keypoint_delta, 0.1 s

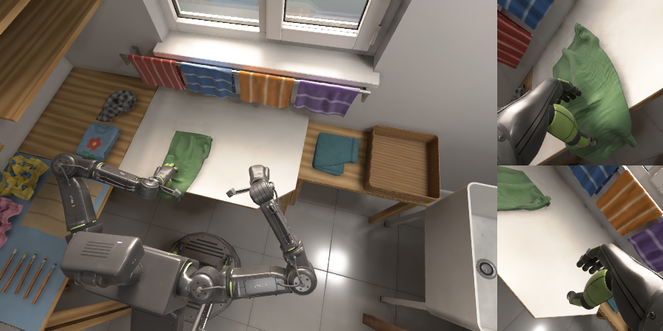R -36 951 329, -1 100 1, -9 -1 100, 50, tips 15 14 124, 21 79 125, 4 79 125, -12 80 122, -27 82 109. L -433 1061 384, -17 98 4, -25 0 -97, 85, tips 15 3 124, 21 -97 125, 4 -97 125, -13 -97 122, -28 -96 107. Base. Camera 1887, -6 92 39, 100 7 0

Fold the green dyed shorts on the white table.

R500500500499500504500500495t500500500i500501500m499501500r500500500l500500500 L499499500500500495502500504t500500500i500500500m501499500r500500500l500498500
